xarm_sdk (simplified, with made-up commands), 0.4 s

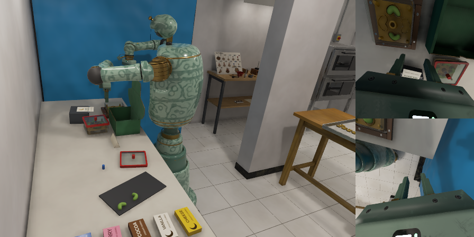R 422 -340 219, 1 0 -100, 88 -48 0, 31. L 440 26 140, 0 0 -100, -48 88 -1, 50. Base. Camera -213 1455 715, 11 -91 -40, -98 -16 10
right.set_servo_cartesian([422.0, -339.5, 219.4, 179.8, -0.4, 61.3])
right.set_gripper_position(240)
left.set_servo_cartesian([440.0, 25.9, 140.4, -179.7, 0.1, -151.4])
left.set_gripper_position(383)
base.move(0.0, 0.0, 0.0)

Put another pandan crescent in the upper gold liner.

right.set_servo_cartesian([421.8, -339.4, 219.5, 179.8, -0.3, 61.3])
left.set_servo_cartesian([430.4, 129.5, 126.3, -180.3, 0.4, -151.9])
base.move(-0.1, 0.1, 0.0)
